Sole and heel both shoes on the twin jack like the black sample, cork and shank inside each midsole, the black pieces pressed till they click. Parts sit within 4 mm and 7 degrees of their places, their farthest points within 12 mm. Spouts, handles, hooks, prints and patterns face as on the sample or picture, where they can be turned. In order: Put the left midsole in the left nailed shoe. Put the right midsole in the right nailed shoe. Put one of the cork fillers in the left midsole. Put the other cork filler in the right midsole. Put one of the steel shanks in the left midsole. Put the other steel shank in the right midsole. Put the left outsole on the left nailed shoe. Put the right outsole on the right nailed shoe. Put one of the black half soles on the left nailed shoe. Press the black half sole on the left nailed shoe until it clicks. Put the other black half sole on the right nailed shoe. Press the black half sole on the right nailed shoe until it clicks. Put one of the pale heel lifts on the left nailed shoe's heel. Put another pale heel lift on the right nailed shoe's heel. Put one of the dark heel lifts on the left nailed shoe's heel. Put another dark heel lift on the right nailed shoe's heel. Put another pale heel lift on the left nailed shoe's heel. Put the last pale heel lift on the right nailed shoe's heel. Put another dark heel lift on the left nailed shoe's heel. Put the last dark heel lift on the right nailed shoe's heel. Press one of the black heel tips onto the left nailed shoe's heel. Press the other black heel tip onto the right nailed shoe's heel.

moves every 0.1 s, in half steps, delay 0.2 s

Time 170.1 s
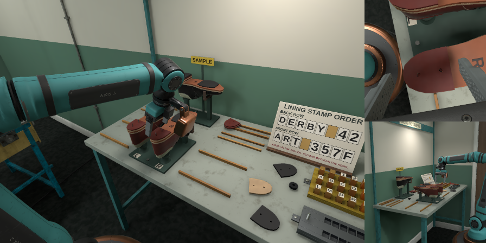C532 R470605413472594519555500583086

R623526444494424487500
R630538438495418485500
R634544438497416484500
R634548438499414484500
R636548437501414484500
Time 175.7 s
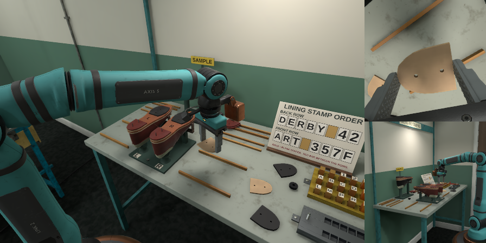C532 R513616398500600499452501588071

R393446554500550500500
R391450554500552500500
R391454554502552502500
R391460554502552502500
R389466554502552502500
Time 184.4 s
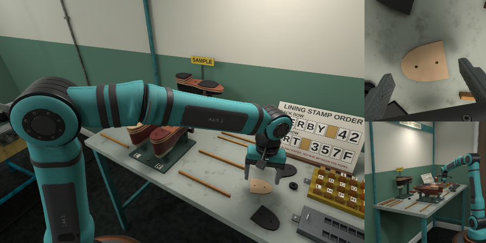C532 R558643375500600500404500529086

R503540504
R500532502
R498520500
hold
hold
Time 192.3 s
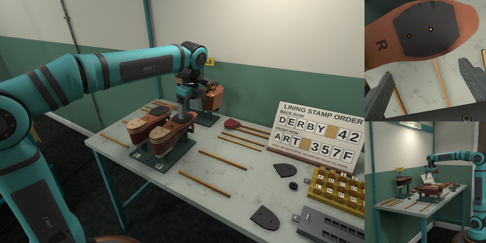C532 R505606436489599509567500574086

R618536576509512509500
R616540576511512508500
R614546577511512508500
R611548575511512508500
R608552576509512509500
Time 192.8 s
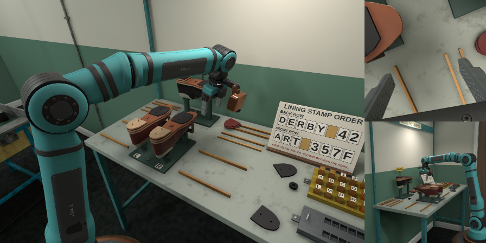C532 R528613452484597516573500569086

R608556576511512506500
R603562572509512507500
R594568570509510507500
R576570559509508505500
R554570548507506503500
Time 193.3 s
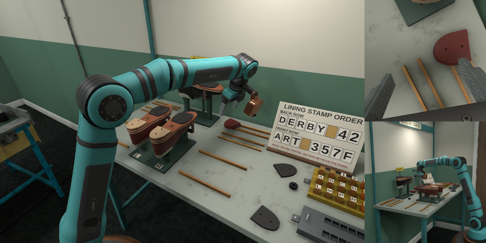C532 R549625467480595524578501563086

R530560534
R509548521
R500530512
hold
hold
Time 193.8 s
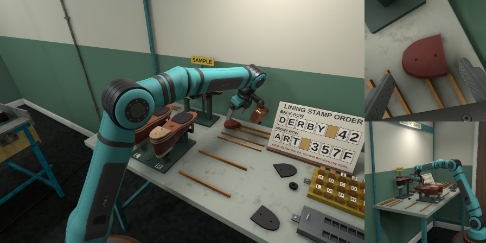C532 R556637474479594527579500561086

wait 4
R496496499
hold
hold
R491508506
R484524511
R476538516
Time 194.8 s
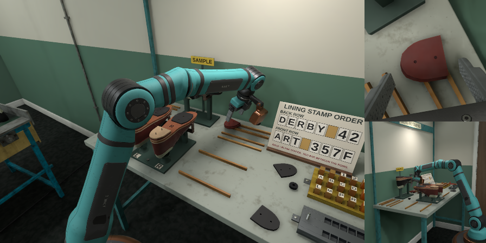C532 R556638474479594527579500561086

R476546516
R480542513
R487532510
R491520506
hold
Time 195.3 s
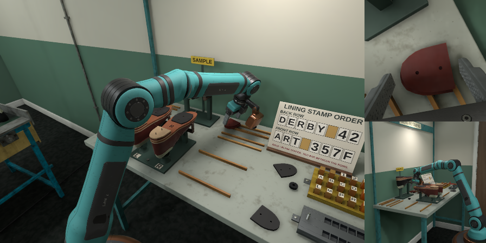C532 R552645477479594527579500561086

hold
hold
R498498500502500500474
hold
R498496498
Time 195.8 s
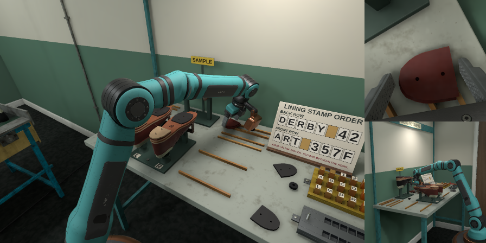C532 R551647478479594527579500561086

R498496498500500500500
hold
hold
R501478494
R504454485
R497424472
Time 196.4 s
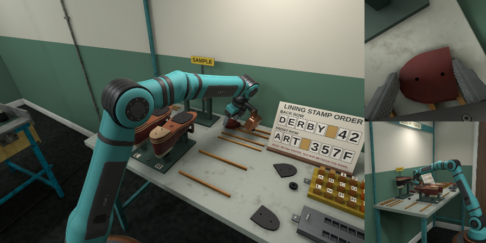C532 R552647478479594527579500561071

R486404462500502500500
R458394454500500500500
R429394451500496500500
R405400451500494500500
R391406451500492500500
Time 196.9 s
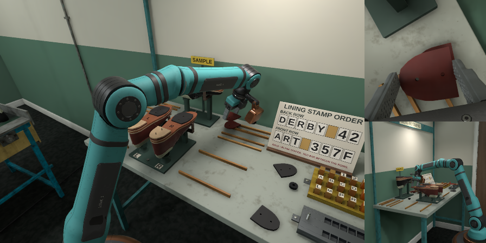C532 R547630471479594527579500561071

R383412454500490500500
R379418455500490500500
R373422456500488502500
R371428456500488502500
R367438455500488502500
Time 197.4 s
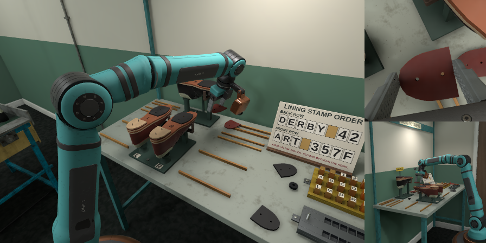C532 R525614462478594526576499565071

R365448453500490500500
R361458454500490500500
R358466452500490500500
R357474452500490500500
R355478453500488500500
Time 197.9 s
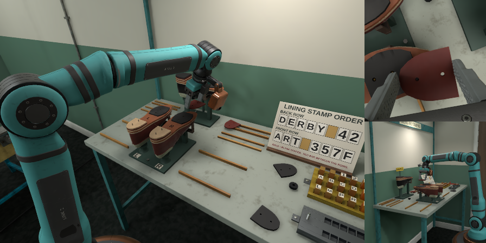C532 R499604452476594525571499571071

R355480453500488500500
R355480453500488502500
R355482453500490502500
R357486454500490502500
R357492454498490500500
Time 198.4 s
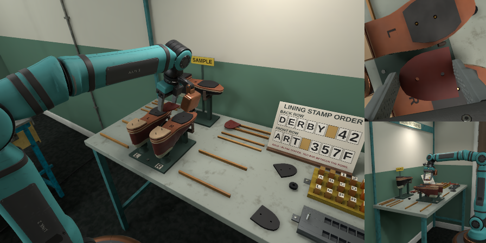C532 R471600443474594523565499576071

R363500455500488500500
R378512461500490500500
R400526468500492502500
R432534479
R462536488
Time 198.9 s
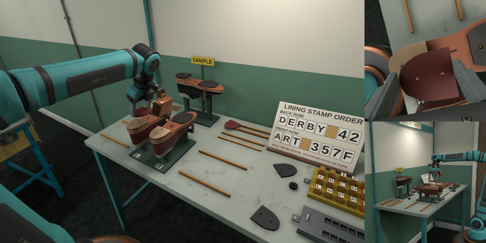C532 R446601434473594521560499580071

R483526493500498500500
hold
R497504496
hold
hold
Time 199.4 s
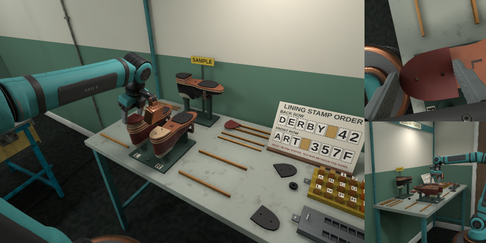C532 R441606433472594521559500581071

hold
hold
R500498498
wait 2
R500500498
R500502498498500500500
R502504498
R500506498
R500508498
R500510498
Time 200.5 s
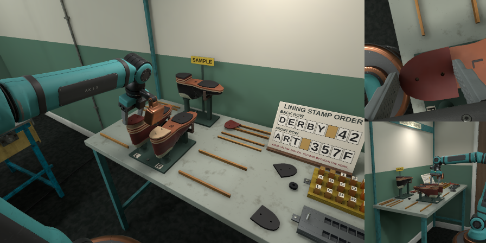C532 R442607433472594520559501581071

R500510498
R500510498
R500510498
R500510498
R498514498
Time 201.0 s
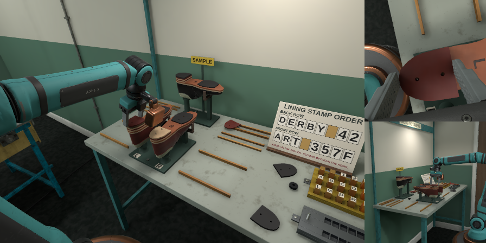C532 R442609433472594520559501581071

R498518498
hold
R498514498
hold
hold
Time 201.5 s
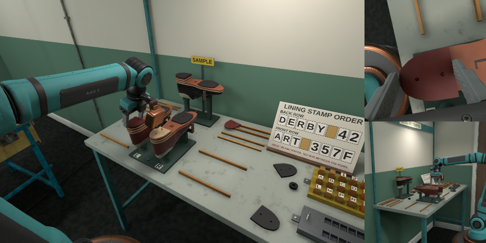C532 R442610433472594520559501581071

hold
R498502498500500500511
R500496498
R500478500
R506456501500500500504
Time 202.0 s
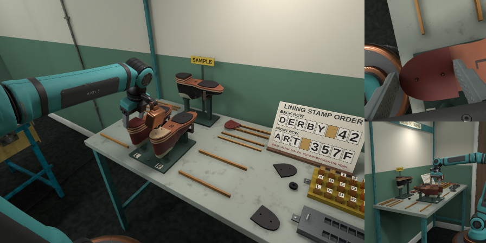C532 R442611433471594520559501581082

R530446507500502500500
R557446515500504500500
R591460524500508500500
R615474532502510500500
R632488537502510500500
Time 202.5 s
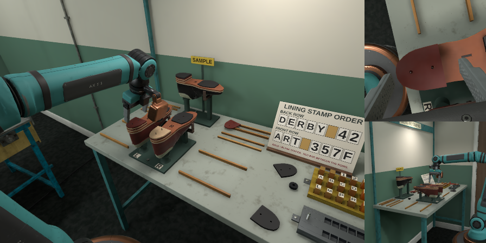C532 R449603435472594520560501580086

R638498540500510498500
R640504540500510498500
R640508540500510498500
R640508540
R641510542500508500500
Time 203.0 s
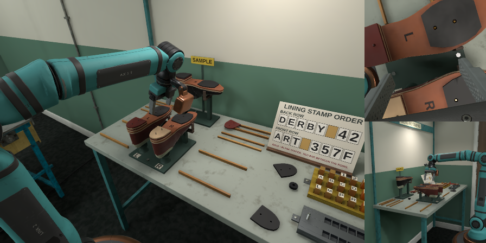C532 R475602444473594522566501575086

R641512542500508500500
R641514542502510500500
R639518542502510498500
R637522543502510498500
R633532543500510498500
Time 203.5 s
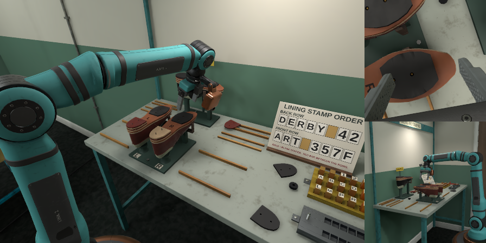C532 R503605453474594524570501572086

R630542542500510498500
R626552542500510498500
R624560543502510498500
R622566543502510500500
R619570544500510500500
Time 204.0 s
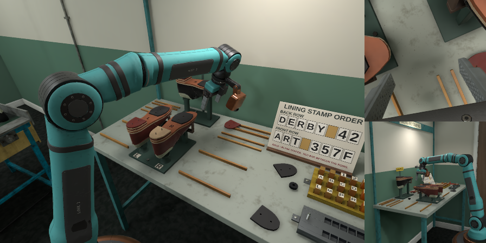C532 R529613462477594525574500567086

R613576545500510500500
R602580542500510498500
R579582540
R554578534502506498500
R527566526
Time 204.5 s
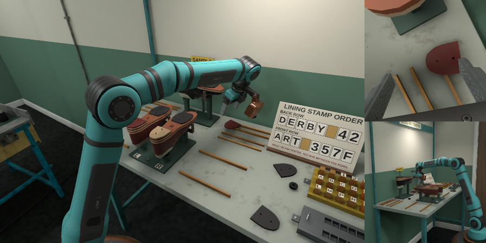C532 R551628471478594526578501562086

R507550519
R498530511
hold
hold
hold
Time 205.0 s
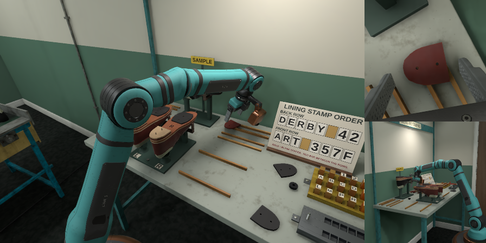C532 R554639475479594527579500561086

hold
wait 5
R494510499
R490524500
R488540502
R487546506
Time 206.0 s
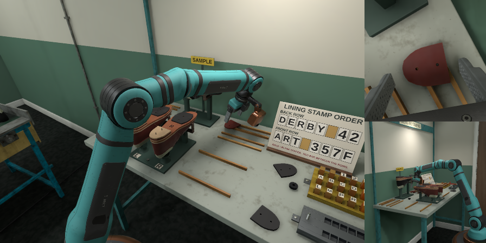C532 R553640475479594527579500561086

R489542506
R491532506
hold
hold
R496500501
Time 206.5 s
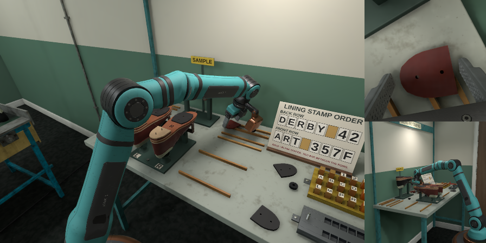C532 R552648476479594527579500561086

R498498500500500500474
hold
hold
hold
hold
